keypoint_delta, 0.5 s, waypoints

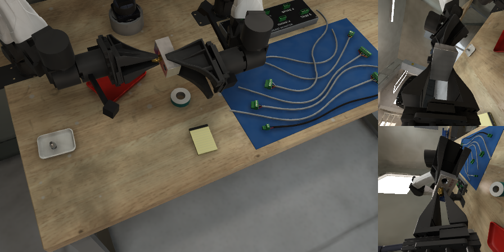R -50 526 457, 91 2 41, 10 96 -27, 13. L -15 536 467, -91 -2 -42, -12 96 23, 40. Camera 1540, 4 86 50, 100 -4 0

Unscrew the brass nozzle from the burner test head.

R482504492497512505496492508 L499501501500488503501511498
